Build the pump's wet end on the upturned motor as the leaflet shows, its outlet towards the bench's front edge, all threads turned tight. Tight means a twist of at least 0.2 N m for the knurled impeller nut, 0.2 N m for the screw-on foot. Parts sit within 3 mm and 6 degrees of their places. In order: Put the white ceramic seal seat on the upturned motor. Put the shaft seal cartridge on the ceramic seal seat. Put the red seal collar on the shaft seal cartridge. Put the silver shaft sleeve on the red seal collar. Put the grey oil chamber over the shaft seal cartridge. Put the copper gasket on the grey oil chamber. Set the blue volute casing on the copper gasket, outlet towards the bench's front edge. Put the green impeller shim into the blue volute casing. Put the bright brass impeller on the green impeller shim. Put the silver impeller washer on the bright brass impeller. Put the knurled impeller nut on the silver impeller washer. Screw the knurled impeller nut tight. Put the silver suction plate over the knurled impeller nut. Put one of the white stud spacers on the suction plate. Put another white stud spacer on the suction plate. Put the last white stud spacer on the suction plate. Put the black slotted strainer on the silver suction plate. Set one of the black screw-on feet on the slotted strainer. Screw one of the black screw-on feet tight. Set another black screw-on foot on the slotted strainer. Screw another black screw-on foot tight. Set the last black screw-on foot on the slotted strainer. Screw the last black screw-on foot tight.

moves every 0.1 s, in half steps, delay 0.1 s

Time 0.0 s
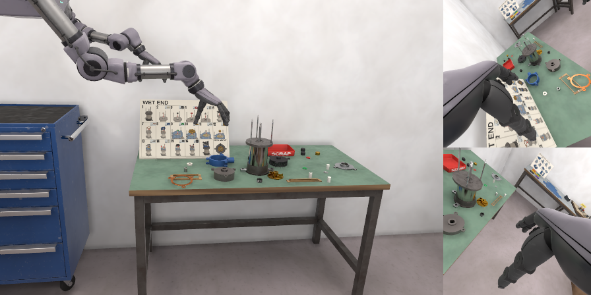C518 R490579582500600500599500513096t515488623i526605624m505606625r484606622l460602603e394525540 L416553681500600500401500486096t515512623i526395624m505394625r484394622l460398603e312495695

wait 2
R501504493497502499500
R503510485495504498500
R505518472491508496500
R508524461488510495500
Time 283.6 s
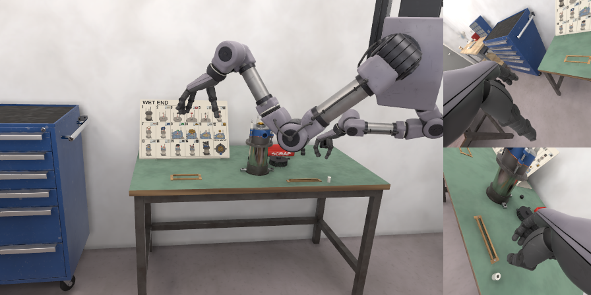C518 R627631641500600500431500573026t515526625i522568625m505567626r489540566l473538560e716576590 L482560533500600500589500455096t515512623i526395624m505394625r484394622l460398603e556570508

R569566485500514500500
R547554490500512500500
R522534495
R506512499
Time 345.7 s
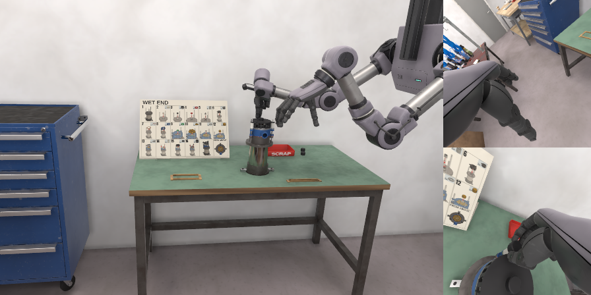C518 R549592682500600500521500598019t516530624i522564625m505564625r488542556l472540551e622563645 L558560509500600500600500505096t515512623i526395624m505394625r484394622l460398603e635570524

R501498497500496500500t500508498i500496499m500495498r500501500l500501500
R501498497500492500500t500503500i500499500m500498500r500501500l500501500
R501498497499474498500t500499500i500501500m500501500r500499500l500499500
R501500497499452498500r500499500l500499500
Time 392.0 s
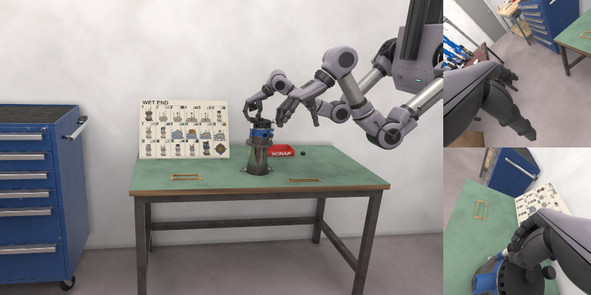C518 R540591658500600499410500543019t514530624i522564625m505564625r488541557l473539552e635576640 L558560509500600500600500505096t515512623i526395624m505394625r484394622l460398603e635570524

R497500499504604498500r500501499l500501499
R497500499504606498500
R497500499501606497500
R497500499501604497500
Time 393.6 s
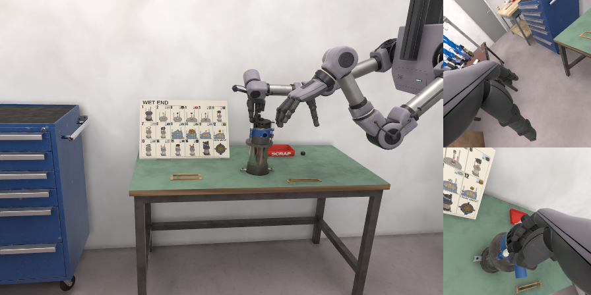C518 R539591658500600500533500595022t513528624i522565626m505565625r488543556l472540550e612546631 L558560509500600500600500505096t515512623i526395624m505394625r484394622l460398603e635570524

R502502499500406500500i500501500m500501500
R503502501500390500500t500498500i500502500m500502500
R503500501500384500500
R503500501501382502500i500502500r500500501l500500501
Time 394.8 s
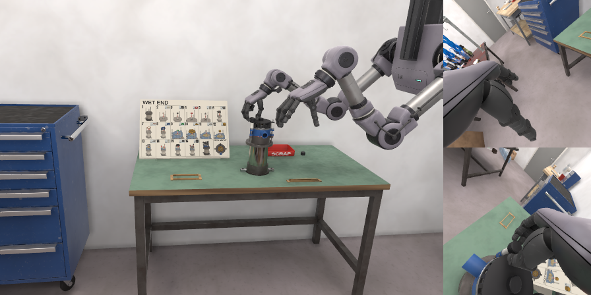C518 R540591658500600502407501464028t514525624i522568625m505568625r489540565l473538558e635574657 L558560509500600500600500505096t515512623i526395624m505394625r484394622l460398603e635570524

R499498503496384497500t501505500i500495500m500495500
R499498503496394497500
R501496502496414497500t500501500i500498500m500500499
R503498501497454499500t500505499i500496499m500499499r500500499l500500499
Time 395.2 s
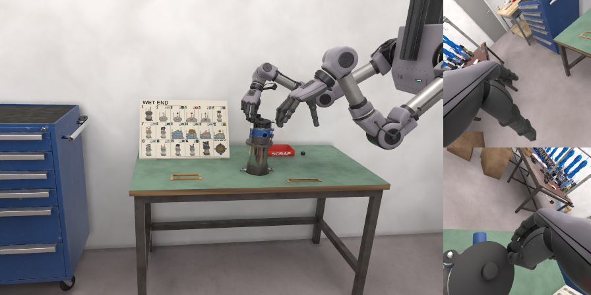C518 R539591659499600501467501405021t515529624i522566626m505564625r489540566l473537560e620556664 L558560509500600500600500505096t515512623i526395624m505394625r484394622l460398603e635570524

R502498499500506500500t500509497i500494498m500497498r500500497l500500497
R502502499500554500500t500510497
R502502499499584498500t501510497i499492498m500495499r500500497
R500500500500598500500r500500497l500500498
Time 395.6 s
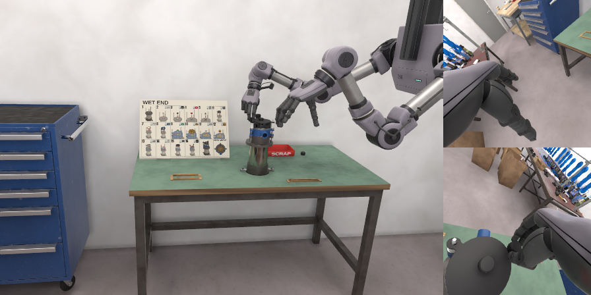C518 R540591659499600500457500410020t514530624i522565625m505564624r489540563l473537557e625563664 L558560509500600500600500505096t515512623i526395624m505394625r484394622l460398603e635570524

R499500498500604500500l500500498
R501500497500606500500r500500497l500500498
R499500498500604500500r500501497l500500498
R499500498500606500500
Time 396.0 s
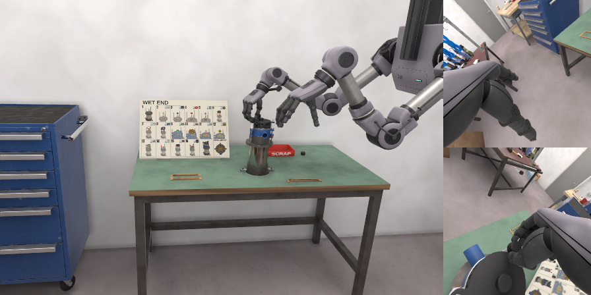C518 R540591658500600500407500462019t514530624i522564626m505564625r489540560l473537555e635575656 L558560509500600500600500505096t515512623i526395624m505394625r484394622l460398603e635570524

R499500498500604500500i500494498r500501498l500501498
R499502498502606499500
R497502499502604499500
R497500499504604498500r500501499l500501499
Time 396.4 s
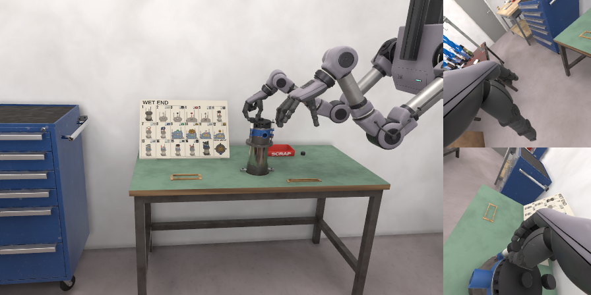C518 R540591658500600499406500535019t514530624i522564625m505564625r488541557l473538553e635576640 L558560509500600500600500505096t515512623i526395624m505394625r484394622l460398603e635570524

R497500499504602498500
R497500499501602497500
R497500499501606497500t502511498r500501499l500501499
R497500499501604497500
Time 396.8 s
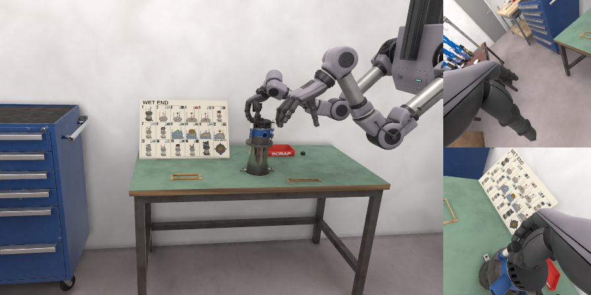C518 R539591658500600499446500584019t514529624i522564625m505563625r488542556l473539552e630570632 L558560509500600500600500505096t515512623i526395624m505394625r484394622l460398603e635570525

R497500499502602499500
R498500501502594499500
R498500501501578497500
R498500501499552498500t504511497
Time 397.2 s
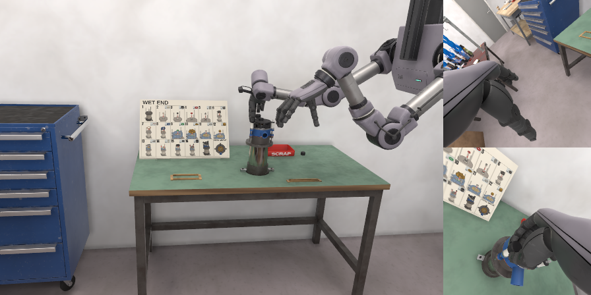C518 R539591658499600500515500599019t513530624i522564625m505564625r488543556l472540551e617554630 L558560509500600500600500505096t515512623i526395624m505394625r484394622l460398603e635570525

hold
R500500500499508498500
hold
hold
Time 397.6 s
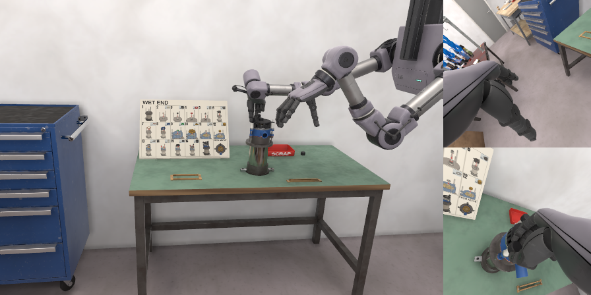C518 R539591658499600500537500593019t514530624i522564625m505564625r488543556l472540551e611544631 L558560509500600500600500505096t515512623i526395624m505394625r484394622l460398603e635570524

R500500500499498498500
hold
hold
R498500501499498498500t502505499i500497499m500497499
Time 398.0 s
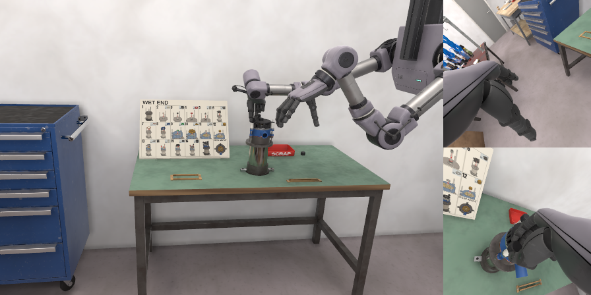C518 R539591658500600500537500593019t514530624i522564625m505564625r488543556l472540551e611544631 L558560509500600500600500505096t515512623i526395624m505394625r484394622l460398603e635570524

R498500501499492498500t499500500i500499500m500499500
R498500501499472498500t500499500i500501500m500501500
R499500498499446498500
R501502497499416498500t501500500i500502500m500501500
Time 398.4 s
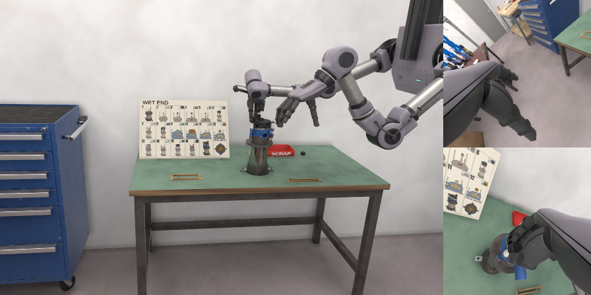C518 R539591659500600500525500597022t513528624i522564625m505565625r488543556l472540551e613547631 L558560509500600500600500505096t515512623i526395624m505394625r484394622l460398603e635570524

R504502498500396500500t500499500m500501500
R504502500500386500500t500498500i500503500m500502500
R504500500500382500500
R503500501500382500500r500499502l500499502
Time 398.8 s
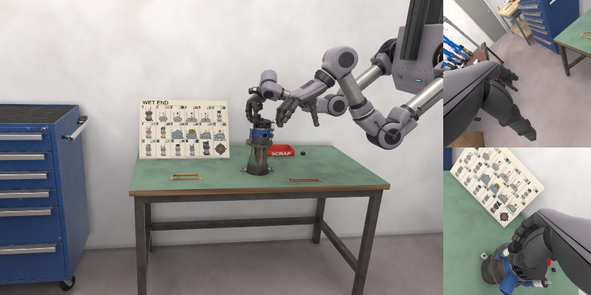C518 R539591658501600500454501589025t514527624i522567625m505567625r488543556l472540551e626566631 L558560509500600500600500505096t515512623i526395624m505394625r484394622l460398603e635570524

R501500502501382502500t501499500r500498506l500499504
R501500502501382502500r500497507l501498505
R500500500498382501500r500498506l500499505
R500498500497382499500r500499505l500499504
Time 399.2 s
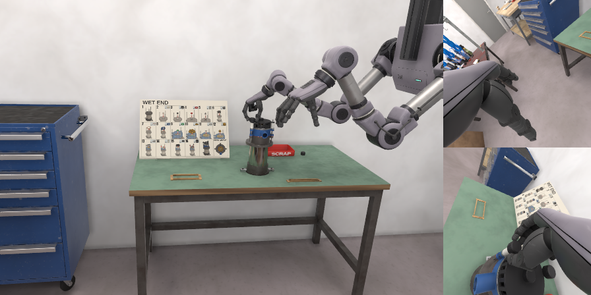C518 R540591658500600501403500526027t515526624i522568625m505568625r489540562l473538555e636576641 L558560509500600500600500505096t515512623i526395624m505394625r484394622l460398603e635570524

R501498502497382499500r500500503l500500503
R501498502497380499500
R501500502497382499500t500502500i500498500m500498500r500500501l500500501
R499498503497384499500t500505500i500495500m500495500
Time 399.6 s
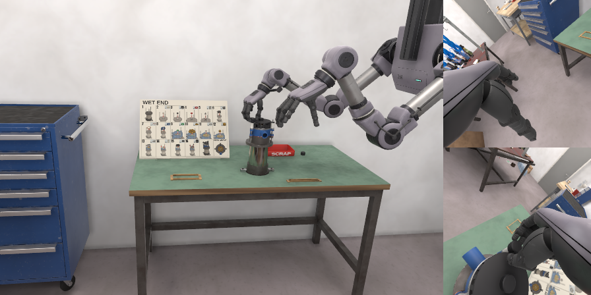C518 R540592658500600502416501446027t515526624i522568625m505568625r489540565l473538559e634573659 L558560509500600500600500505096t515512623i526395624m505394625r484394622l460398603e635570524

R499498503497384499500
R499496503496404497500t500504499i500498499m500498499
R500496500496428497500t501507498i500496499m500498499r500501498l500500498
R502498499499482498500t501510497i500495498m500496498r500500497
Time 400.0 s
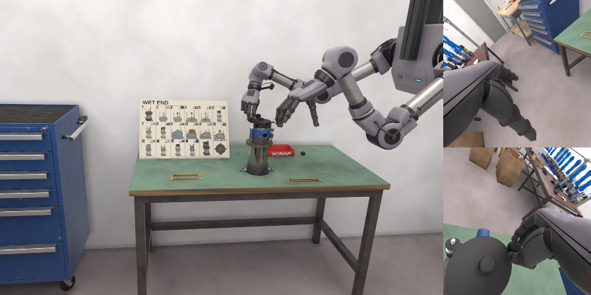C518 R540592659499600500474500403021t515529624i522566625m505565625r489540566l473538559e621557664 L558560509500600500600500505096t515512623i526395624m505394625r484394622l460398603e635570524

R502498499500532500500l500500497
R502500499500572500500t500510497i500494498m500495498r500500497
R502500499500592500500r500500497l500500498
R501500497500604500500t502510498l500500498
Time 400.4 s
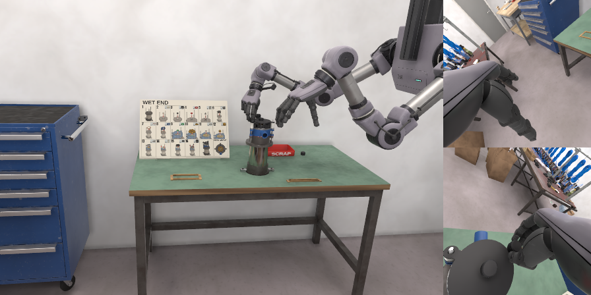C518 R540592659500600501449500414019t514530624i522565625m505564625r489540562l473538556e623560664 L558560509500600500600500505096t515512623i526395624m505394625r484394622l460398603e635570524

R499498498498604501500r500500497l500500498
R499498498498606501500
R499500498500606500500r500501497l500501498
R499500498502604499500
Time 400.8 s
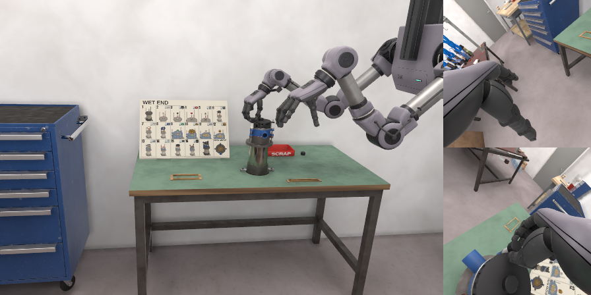C518 R540592659500600500405500470019t514530624i522565625m505564625r489540559l473538554e635574658 L558560509500600500600500505096t515512623i526395624m505394625r484394622l460398603e635570524

R497500499503604501500
R497500499503606501500t502510497r500501499l500501498
R497498499502606499500
R497500499502604499500
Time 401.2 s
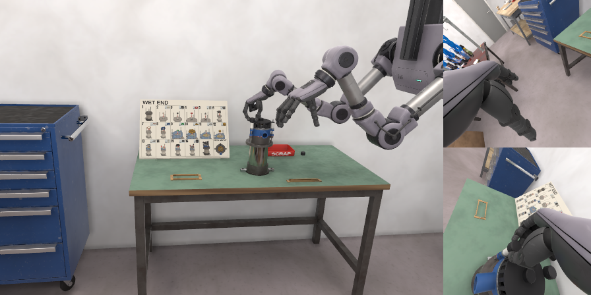C518 R540592658500600499414501551019t515530624i522565625m505564625r488542557l472539551e635575638 L558560509500600500600500505096t515512623i526395624m505394625r484394622l460398603e635570524

R496500500502604499500r500501499l500501499
R497498499502606499500
R496498500504606498500
R496498500504604498500
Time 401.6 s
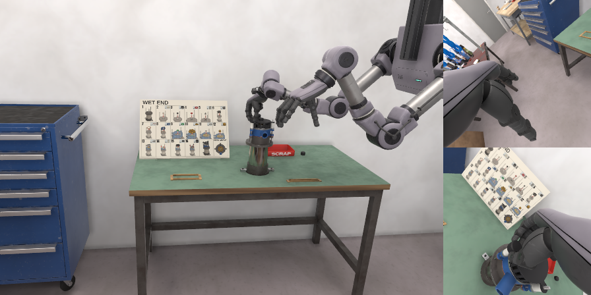C518 R539592658500600499462501592019t514530624i522564625m505563625r488543556l472540551e628569632 L558560509500600500600500505096t515512623i526395624m505394625r484394622l460398603e635570524

R496498500502602499500
R496498502500586500500
R498498501501568497500
R498498501501538497500
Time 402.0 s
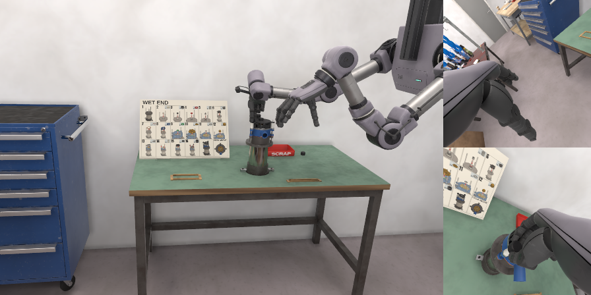C518 R539592658499600500526500596019t513530624i522564625m505564625r488543556l472540551e615552630 L558560509500600500600500505096t515512623i526395624m505394625r484394622l460398603e635570525

R498498501500514500500
Rt504511497i500496499
hold
Rt503508498i500497500m500497499
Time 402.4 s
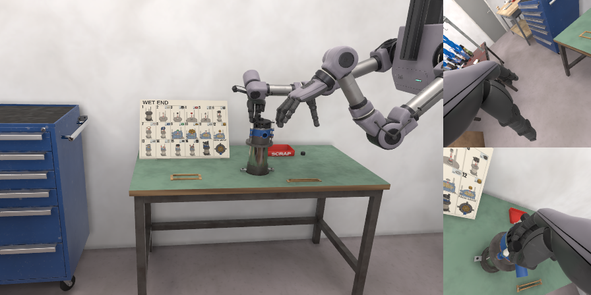C518 R539592658500600500537500593019t514530624i522564625m505564625r488543556l472540551e611544631 L558560509500600500600500505096t515512623i526395624m505394625r484394622l460398603e635570524

R498498501499498498500t501503500i500499500m500499500
R498496501499492498500t499500500i500500499m500501500
R498498501500470500500t500499500i500500499
R500498500500446500500i500501500m500501500
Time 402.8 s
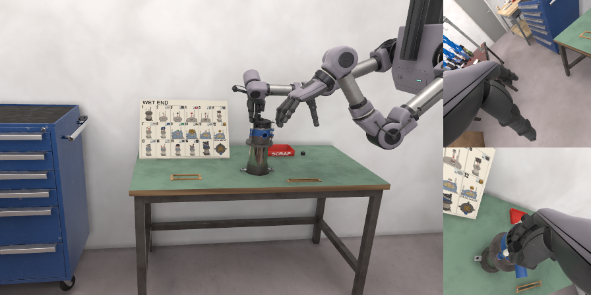C518 R539591658500600500534500594022t513529624i522565625m505565625r488543556l472540551e611544631 L558560509500600500600500505096t515512623i526395624m505394625r484394622l460398603e635570524

R502502499500416500500t500499500m500501500
R502500499500396500500t500499500i500502501m500502500
R504502500502386499500t500498500i500501500
R503500501502382499500t500499500i500499500
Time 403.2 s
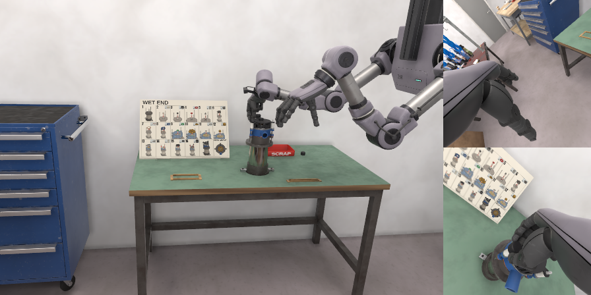C518 R539591658501600500463501593025t514527624i522567625m505567625r488543556l472540551e626567631 L558560509500600500600500505096t515512623i526395624m505394625r484394622l460398603e635570524

R503500501500384500500t500499500i500500499r500499502l500499502
R501500502498384501500t501499500i500501500r500499505l500499504
R501500502499382503500r500497506l500499504
R501500502498380501500r500498506l500499505
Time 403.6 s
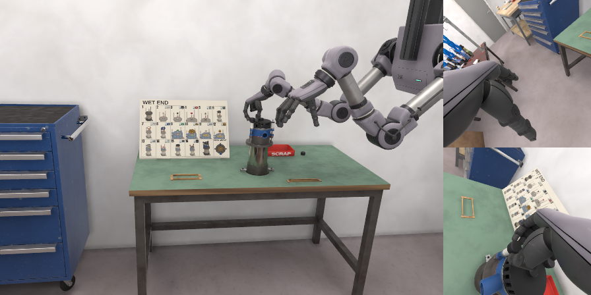C518 R540591658501600500411500546026t514526624i522567625m505568625r488541559l473539553e634575637 L558560509500600500600500505096t515512623i526395624m505394625r484394622l460398603e635570524

R500498500498380501500i500501500r500499505l500499504
R500498500497384499500l500499504
R501498502497382499500r500500502
R501500502497382499500t500502500m500499500
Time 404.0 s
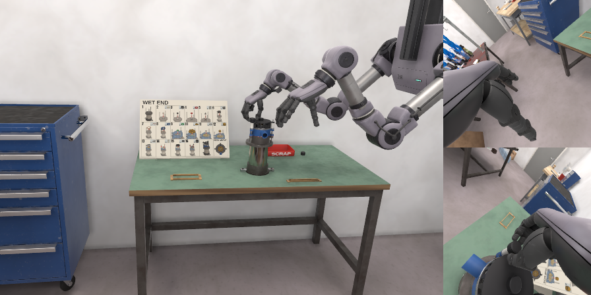C518 R540591658500600502407501464027t515526624i522568625m505568625r489540565l473538558e635575654 L558560509500600500600500505096t515512623i526395624m505394625r484394622l460398603e635570524

R499500503497384499500t500505500i500497500m500495500r500500501
R499498503497386499500
R499496503496404497500
R500496500496430497500t500501500i500501501m500499500
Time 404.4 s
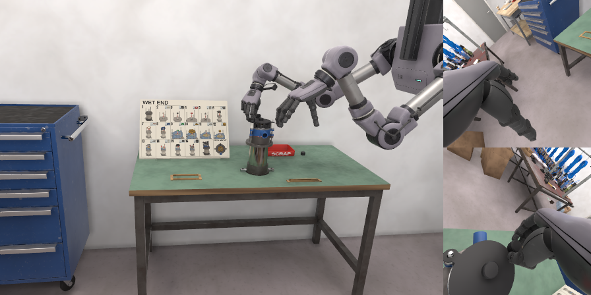C518 R540592659499600501461501408022t515529624i522566625m505565626r489540566l473538559e625562664 L558560509500600500600500505096t515512623i526395624m505394625r484394622l460398603e635570524

R502498499497480499500t500505499i500498500m500498499r500500499
R502500499500530500500t501509497i500496499m500496498r500500497l500500497
R503502501500572500500
R502502499500594500500t502507498i500498499r500500497
